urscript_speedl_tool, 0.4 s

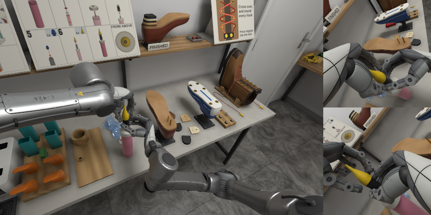R -102 494 450, -92 4 39, 39 0 92, 20, tips 15 30 134, 25 67 135, 7 66 135, -11 66 131. L -108 457 451, 0 100 -2, -46 -2 -89, 35, tips 14 -25 134, 26 -76 135, 7 -76 135, -11 -44 71. Base. Camera 713, 5 67 74, 100 -7 0

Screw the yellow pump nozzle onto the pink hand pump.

speedl(in_tool([0.000, 0.000, 0.000, 0.00, 0.00, 0.00]), a=5) # right
rq_move(242) # right
set_thumb([0.000, 0.000, 0.000]) # right
set_index([0.000, 0.000, 0.000]) # right
set_middle([0.000, 0.000, 0.000]) # right
set_ring([0.000, 0.000, 0.000]) # right
speedl(in_tool([0.001, -0.002, 0.000, 0.00, 0.00, -1.70]), a=5) # left
rq_move(171) # left
set_thumb([0.000, 0.000, 0.000]) # left
set_index([0.000, 0.000, 0.000]) # left
set_middle([0.000, 0.000, 0.000]) # left
set_ring([0.000, 0.000, 0.000]) # left
set_base([0.000, 0.000, 0.000])
